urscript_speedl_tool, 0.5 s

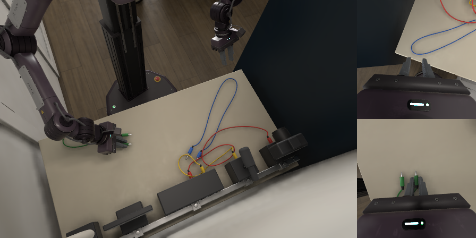R -147 957 274, 50 87 4, 8 0 -100, 10. L 278 870 632, 32 86 -39, -78 0 -63, 30. Base. Camera 975, 7 92 37, 100 -8 0

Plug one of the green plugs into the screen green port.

speedl(in_tool([0.040, 0.007, -0.068, -0.11, 0.00, 0.19]), a=5) # right
rq_move(254) # right
speedl(in_tool([0.000, 0.000, 0.000, 0.00, 0.00, 0.00]), a=5) # left
rq_move(185) # left
set_base([0.000, 0.000, 0.000])
